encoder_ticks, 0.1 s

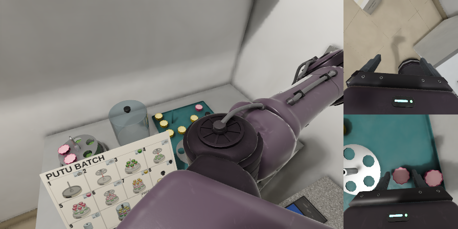R joints 76 126 -144 98 -6 -6 -69, 54 -633 34, 20 -28 -94, -81 -58 0, 60. L joints 22 2 15 76 -54 -93 39, 557 264 84, 10 0 -99, 0 -100 0, 110. Torso joints 855. Base. Head -66 45. Camera 86 -77 749, 29 -65 -70, -92 -40 0
2913,3483,414,3158,1980,1978,1268,60,2297,2068,2218,2912,1437,992,2490,110,855,0,0,2048,1294,2556

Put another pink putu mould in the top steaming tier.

2912,3481,415,3158,1978,1979,1269,40,2297,2068,2217,2912,1437,992,2490,110,855,0,0,2048,1295,2556
